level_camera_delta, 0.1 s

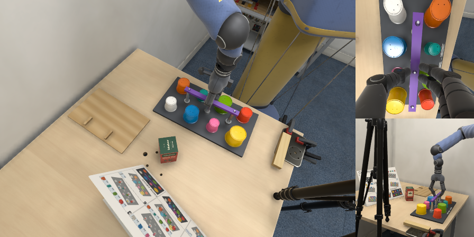R 195 659 477, 2 100 5, 49 -5 87, 17, tips 0 -20 176, 15 19 178, -15 19 178. Base. Camera 783, 6 87 49, 100 -7 0

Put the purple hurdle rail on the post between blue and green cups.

R500499500500500500486t500501500i500501500m500501500
